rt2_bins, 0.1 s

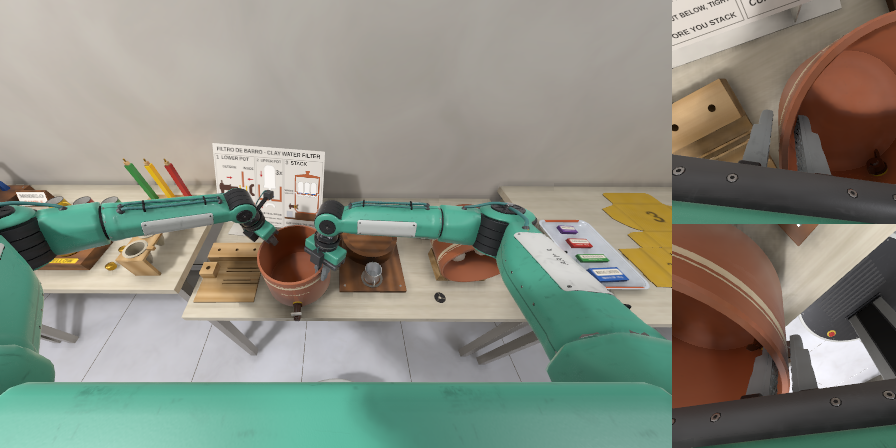R 473 46 161, -21 15 -97, -60 -80 1, 12. L 604 222 161, 21 -15 -97, -60 -80 -1, 22. Base. Head 0 48. Camera 135 2 767, 67 0 -75, 0 -100 0

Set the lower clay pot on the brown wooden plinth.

0 128 128 128 128 128 128 255 128 128 128 128 128 128 255 128 128 128 128 128
